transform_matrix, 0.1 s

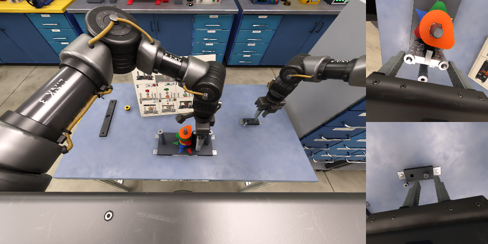R 549 -403 920, 0 0 -100, 9 -100 0, 31. L 413 -71 981, 0 0 -100, 100 -2 0, 93. Base. Head 0 57. Camera 120 0 1522, 54 0 -84, 0 -100 0
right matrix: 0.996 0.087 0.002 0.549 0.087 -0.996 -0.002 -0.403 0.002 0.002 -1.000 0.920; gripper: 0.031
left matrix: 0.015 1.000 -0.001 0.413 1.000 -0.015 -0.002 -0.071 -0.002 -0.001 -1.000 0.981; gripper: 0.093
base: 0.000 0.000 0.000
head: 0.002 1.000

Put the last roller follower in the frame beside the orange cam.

right matrix: 0.996 0.087 0.002 0.549 0.087 -0.996 -0.001 -0.403 0.002 0.002 -1.000 0.920
left matrix: 0.015 1.000 -0.002 0.413 1.000 -0.015 0.000 -0.072 0.000 -0.002 -1.000 0.981; gripper: 0.106
